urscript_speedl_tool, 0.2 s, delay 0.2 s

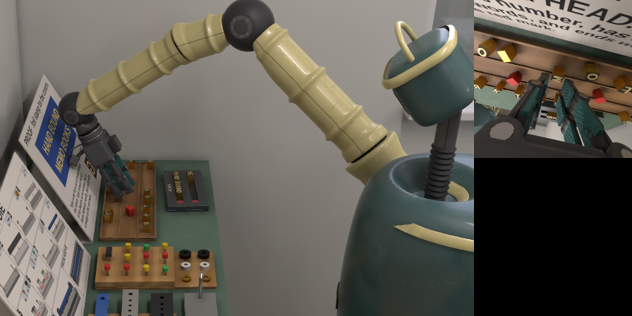R -237 946 1765, 47 88 2, -3 0 100, 24. Base. Camera 997, 2 43 90, 100 -5 0

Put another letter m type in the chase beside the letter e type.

speedl(in_tool([0.002, 0.002, 0.002, 0.00, -0.02, 0.00]), a=5)
rq_move(255)
set_base([0.000, 0.000, 0.00])
